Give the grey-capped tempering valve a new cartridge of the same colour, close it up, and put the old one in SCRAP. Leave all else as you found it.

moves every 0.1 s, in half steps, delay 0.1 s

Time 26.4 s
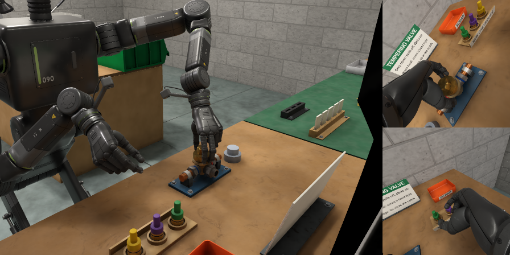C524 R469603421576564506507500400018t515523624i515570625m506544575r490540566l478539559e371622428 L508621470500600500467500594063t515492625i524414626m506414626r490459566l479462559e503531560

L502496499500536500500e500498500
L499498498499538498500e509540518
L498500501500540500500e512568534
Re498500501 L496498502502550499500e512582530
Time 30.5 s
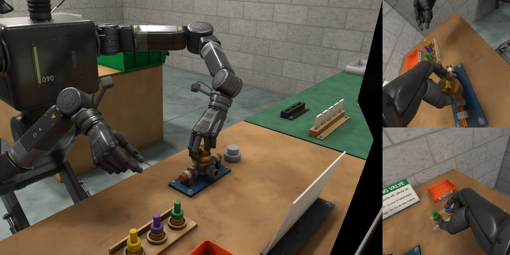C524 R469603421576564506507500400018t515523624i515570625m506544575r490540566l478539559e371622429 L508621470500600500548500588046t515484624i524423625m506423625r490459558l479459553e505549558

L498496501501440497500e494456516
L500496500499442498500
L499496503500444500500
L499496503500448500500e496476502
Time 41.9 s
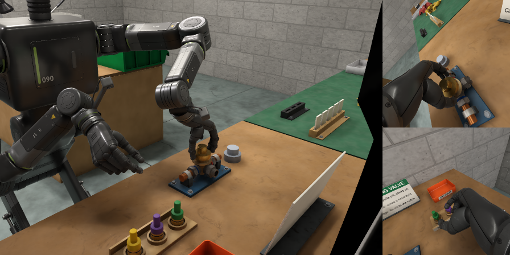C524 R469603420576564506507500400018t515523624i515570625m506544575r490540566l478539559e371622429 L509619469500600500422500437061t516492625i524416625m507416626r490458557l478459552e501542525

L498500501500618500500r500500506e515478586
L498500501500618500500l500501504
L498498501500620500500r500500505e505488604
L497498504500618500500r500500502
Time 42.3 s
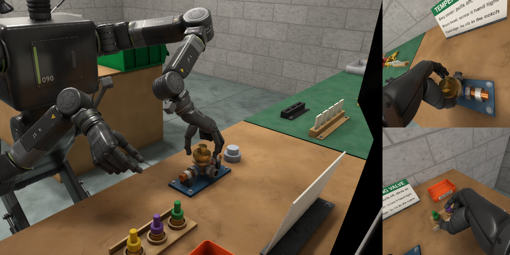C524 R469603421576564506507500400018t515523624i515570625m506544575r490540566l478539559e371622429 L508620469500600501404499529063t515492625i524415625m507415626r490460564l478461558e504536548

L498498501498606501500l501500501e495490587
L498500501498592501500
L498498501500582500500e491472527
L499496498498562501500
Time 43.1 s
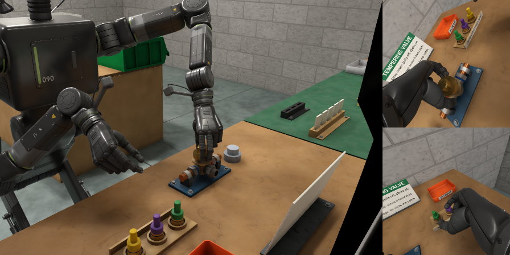C524 R469603421576564506507500400018t515523624i515570625m506544575r490540566l478539559e371622429 L508620470500600500482500598063t515492625i524415625m507415626r490460566l479461560e501527557

L497498499500536500500e512560534
L498498501500546500500e515586535
L499500503500558500500
L496498502500566500500
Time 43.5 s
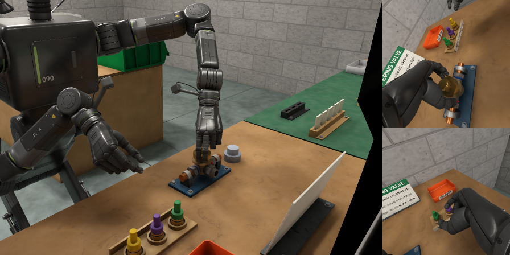C524 R469603421576565506507500400018t515523624i515570625m506544575r490540566l478539559e371622429 L509620470500600500513500599063t515492625i524415625m507415626r490460566l479461560e504542563

L496496500499574498500
L496498497499590498500
L497500499500606500500e508532419
L497500499500618500500
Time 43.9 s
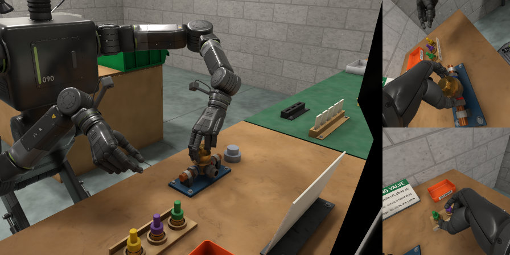C524 R469603421576564505507500400018t515523624i515570625m506544575r490540566l478539559e371622429 L509620470501600500559500581063t515492625i524415625m507415626r490460566l479461560e505549558

L497498499500620500500e496516385
L497498499502622499500
L498496501501622497500e479502386
L498498501501620497500
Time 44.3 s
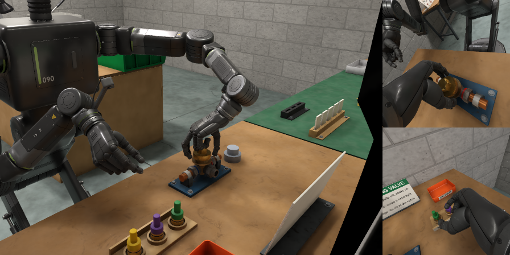C524 R469603421576565506507500400018t515523624i515570625m506544575r490540566l478539559e371622429 L508620469499600499600501496063t515492625i524415625m507415626r490460566l479461560e503554530

L499498503503614496500e474492417
L499498503504572498500
L501496502503526496500
hold
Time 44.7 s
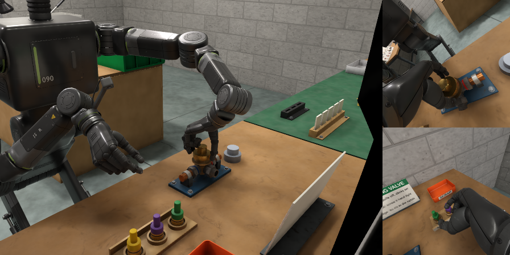C524 R469603420576564506507500400018t515523624i515570625m506544575r490540566l478539559e371622429 L508620469499600500577501436063t515492625i524415625m507415626r490460566l479461560e500553519

hold
hold
L498498501500500500500
Lt500497500i500505500m500505500
hold
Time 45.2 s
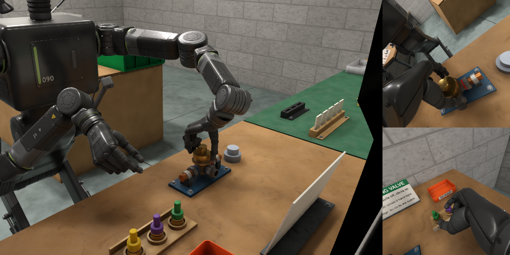C524 R469603421576564506507500400018t515523624i515570625m506544575r490540566l478539559e371622429 L508620470500600500577500436063t515492625i524415625m507415626r490460566l479461560e500553519

Lt500497500i500505500m500506500
L498498501500498500500t500497500i500505500m500506500
Lt500497500i500505500m500506500
Lt500496500i500505500m500503500
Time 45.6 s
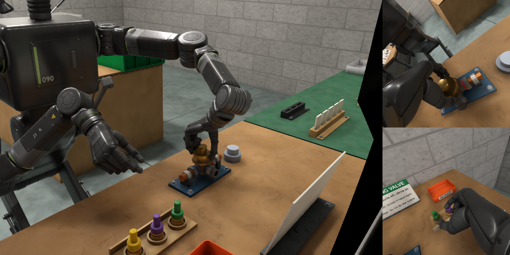C524 R469603421576564506507500400018t515523624i515570625m506544575r490540566l478539559e371622429 L508620470500600500577500437052t515489625i524422625m507422626r490460566l479461560e500553519

L500496500499496498500t500496500i500501500m500501499
L500498500499492498500i500502500m500504499
L499498498500486500500t501487498i499507499m499510497r500500498l500500498
L497498499500476500500t502478496i499513498m499515496r500500497
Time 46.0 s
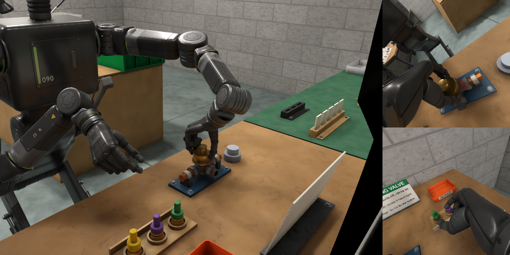C524 R469603421576564506507500400018t515523624i515570625m506544575r490540566l478539559e371622429 L508620470500600500579500439050t515487625i524422626m507422626r490460566l479461560e500553520

L498496501500458500500t502476495i498514497m499516495l501500497
L498496501500436500500t502475494i498516497m500517495r500500497e514498542
L498496501500412500500r500500497l501500498
L500496500499394498500l500500498e522496592
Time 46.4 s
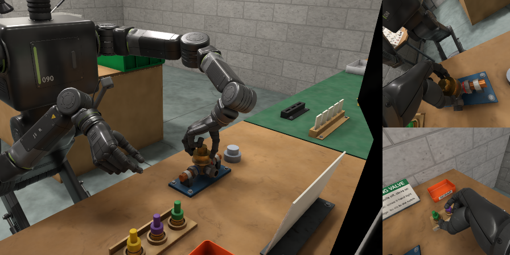C524 R469603421576564506507500400018t515523624i515570625m506544575r490540566l478539559e371622429 L508620470500600501596500473046t515485624i524424625m506423625r490460562l479461556e503553529

L500496500497382499500t501474495r500500497l500500498
L500496500497380499500e512486614
L501496502500382500500m499516496r500499497l500499498
L501496502499384498500e496472599
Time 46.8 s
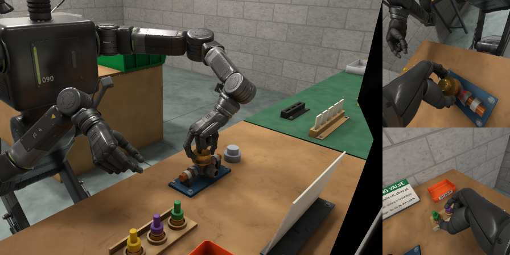C524 R469603421576564506507500400018t515523624i515570625m506544575r490540566l478539559e371622429 L508620470500600500589500545046t515485624i524424625m507424625r490460560l479461554e506552546

L501494502497394499500
L501494502497416499500r500499498l500499498e492462553
L501496502499434498500
L501496502501442497500
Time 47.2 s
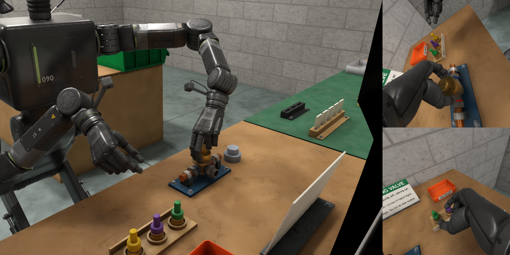C524 R469603421576564506507500400018t515523624i515570625m506544575r490540566l478539559e371622429 L508620469500600500529500596046t515485624i524424625m506423626r490459557l479459552e504544563

L501496502499444498500r499499499l500499499
L500496504499446498500e494460496
L500496504502450499500e497486504
L499496503502452499500e502514508
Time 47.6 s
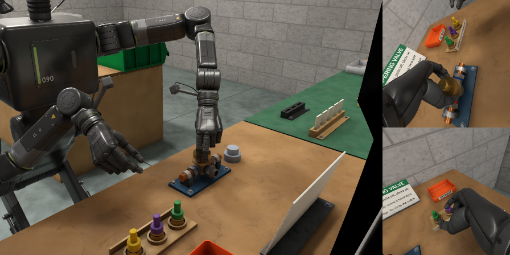C524 R469603420576564506507500400018t515523624i515570625m506544575r490540566l478539559e371622429 L508620469500600500489500599046t515485624i524424626m506423626r490458556l478458551e503537563

L499496503499450498500e504532513
L499496503501444497500e503546512
L500496504502424499500e506552490
L500494504502406499500
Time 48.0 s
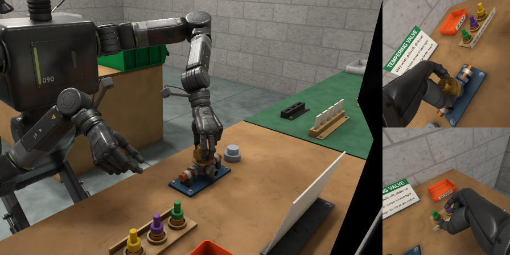C524 R469603421576564506507500400018t515523624i515570625m506544575r490540566l478539559e371622429 L508620469499600500452500587046t515485624i524424626m506423626r490458556l478458551e504546564

L499494503501394497500
L499494503501384497500e508510405
L499494503501378497500
L499492503502378499500e495512387
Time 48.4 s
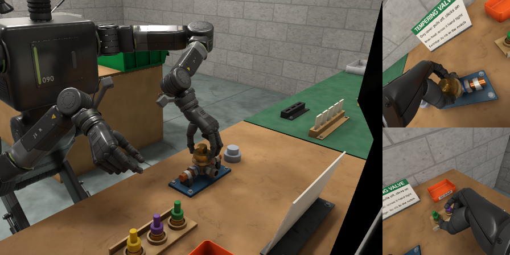C524 R469603421576564506507500400018t515523624i515570625m506544575r490540566l478539559e371622429 L509620469499600499403500526046t516485625i524424626m506424626r490458556l478458551e506549547

L496492502502380499500e488516397
L496492502502382499500t499474494r500499500e482496402
L496494502502380499500e475460406
L496494502502384499500e471448416
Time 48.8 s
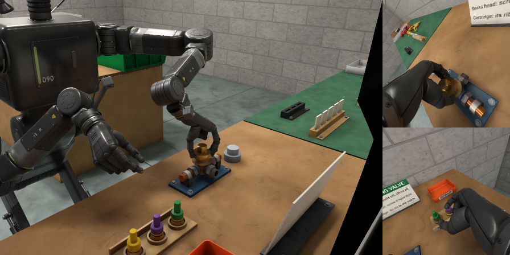C524 R469603421576564506507500400018t515523624i515570625m506544575r490540566l478539559e371622429 L509620470499600500413499450046t516486625i524425626m506424626r490458556l478458551e503551531

L496492500499418498500e479466446
L496494500500466500500
hold
L496496502
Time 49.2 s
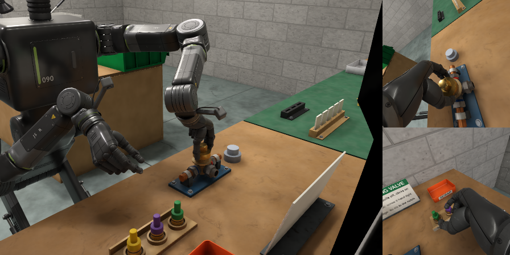C524 R469603421576564506507500400018t515523624i515570625m506544575r490540566l478539559e371622429 L509619470500600500456500410046t515486624i524425626m506424626r490457556l478458551e499544519

hold
L496484500
L496468500e497472504
L497444504e495448507
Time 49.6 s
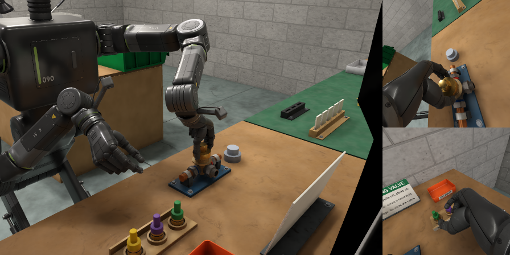C524 R469603421576564506507500400018t515523624i515570625m506544575r490540566l478539559e371622429 L509618470500600500455500411046t515486624i524425626m506424626r490457556l478458551e499543519

L503430510e493440512
L520442537e499440536
L537468569e511460566
L549490588e519486582
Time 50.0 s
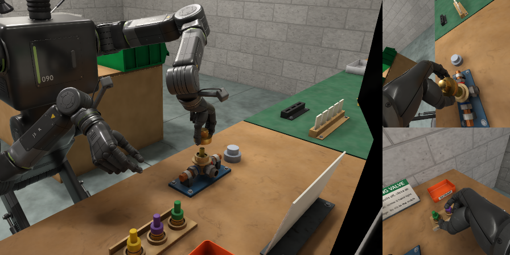C524 R469603420576564506507500400018t515523624i515570625m506544575r490540566l478539559e371622429 L511606475500600500455500411046t514486624i524426625m506424626r490457556l478458551e499530527

L553496592e517492587
L552500590
R498498501 L549500589
R509504518500494500500e505498497 L548502590
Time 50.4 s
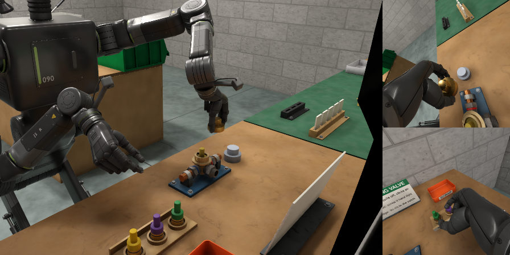C524 R469603421576564506507500400018t515523624i515570625m506544575r490540566l478539559e371622429 L522606492500600500455500411046t514486624i524426625m506424626r490457556l478458551e502529541

R525506543500486500500e515488484 L549500589
R538512566498480501500e523486489 L549500589
R546514578499476503500e531480485 L549504589
R547516584501474502500e537482494 L547520584e494526571
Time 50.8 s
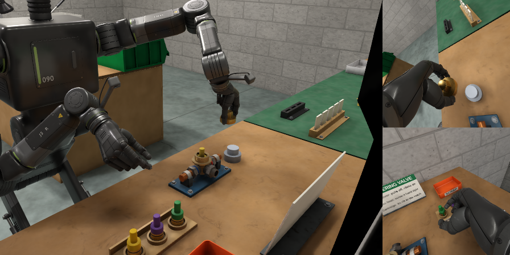C524 R476605431575565513518500402018t515523624i515570625m506544575r490540566l478539559e376619426 L534607514499600500455500411046t514486624i524426625m506424626r490457556l478458551e502532563

R547514584501474502500e539490508 L541538576e496546562
R549516585499474503500e542496522 L528564553t503473494i499513497e501556539
R551514584498474501500e542494527 L513582527e505556511
R543514572500476500500e535494523 L502580508e507554497
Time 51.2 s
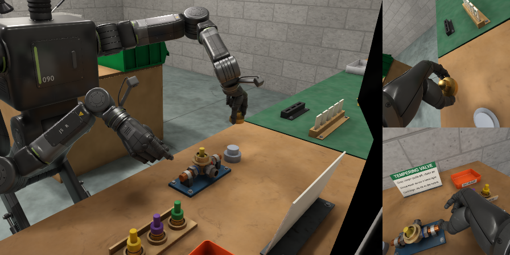C524 R486608448570566525534500406018t515523624i515570625m506544575r490540566l478539559e382618428 L542616527499600500455500411046t514486624i524426625m506424626r490457556l478458551e502539571

R533510560501480502500 L498568501
R517504536501488502500 L496538497
L496510497
hold
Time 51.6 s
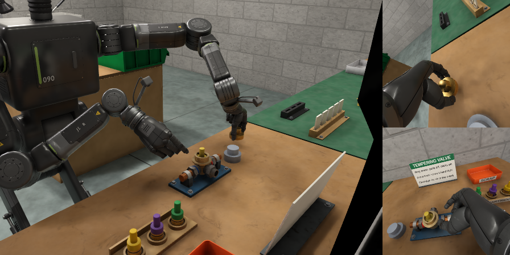C524 R494611461565567535547500412018t515523624i515570625m506544575r490540566l478539559e389616433 L543632528500600500455500411046t514486624i524426625m506425626r490457556l478458551e503548569

hold
R497498499
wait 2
R496496500
hold
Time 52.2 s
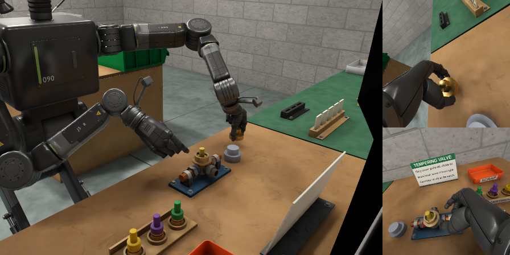C524 R493611461565567535547500412018t515523624i515570625m506544575r490540566l478539559e388617433 L542631528500600500455500411046t514486624i524426625m506425626r490457556l478458551e503548569

hold
hold
R518508509
R539520521499500498500
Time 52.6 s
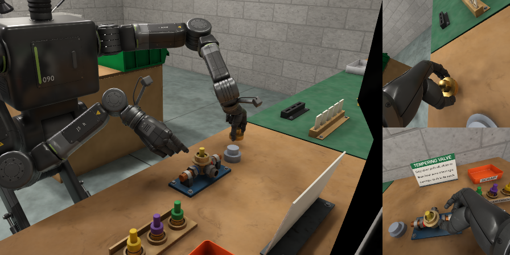C524 R495612462565567535547500412018t515523624i515570625m506544575r490540566l478539559e389616434 L542631528500600500455500411046t514486624i524426625m506425626r490457556l478458551e503548569

R547526529e533488522
R547524529e539474503
R540516523e540468492
R530510517e534470493
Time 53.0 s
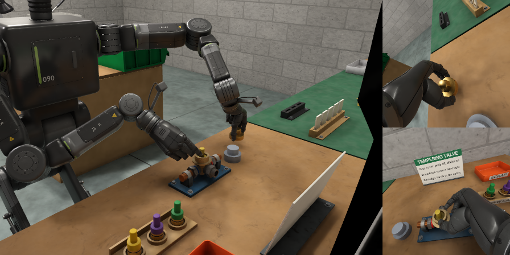C524 R504617467566567535547500412018t515523624i515570625m506544575r490540566l478539559e395614436 L543631528500600500455500411046t514486624i524426625m506425626r490457556l478458551e503548569

R516502510e521482497
hold
hold
hold
L498496501
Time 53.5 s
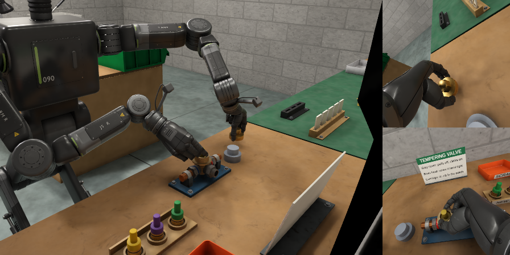C524 R507618469566567535547500412018t515523624i515570625m506544575r490540566l478539559e399610435 L542631528500600500455500411046t514486624i524426625m506425626r490457556l478458551e503548569

hold
Rt500504500i500497500
Lt503473495i498513497
hold
Rt500503500i500497500
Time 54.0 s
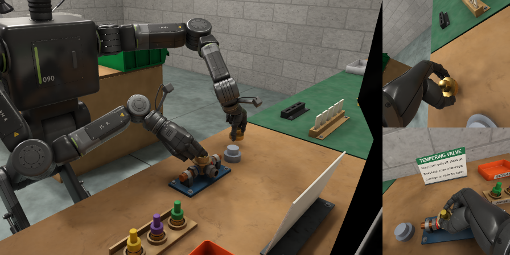C524 R508618469566567535547500412014t515527624i515568625m506544575r490540566l478539559e399610435 L543631528500600500455500411046t515486624i524426625m506425626r490457556l478458551e503548569

Ri500497500
Rt500503500i500497500
Ri500497500
Rt500503500i500497500
Rt500503500i500497500
